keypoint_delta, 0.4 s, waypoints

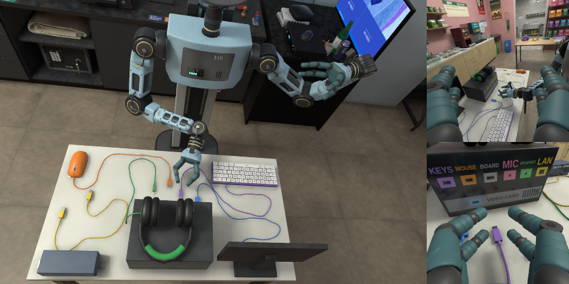R 52 1016 496, -24 31 -92, -97 0 25, 27, tips 19 -22 131, 19 22 131, -19 22 131, -19 -22 131. L 445 601 696, -91 7 -42, -40 14 90, 112, tips 19 66 131, 19 -66 131, -19 -66 131, -19 66 131. Base. Camera 1084, 14 82 56, 99 -17 0

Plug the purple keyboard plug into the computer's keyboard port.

R497540484501501499493501503t500500500i500500500m500500500r500500500 L500500500 B500500500
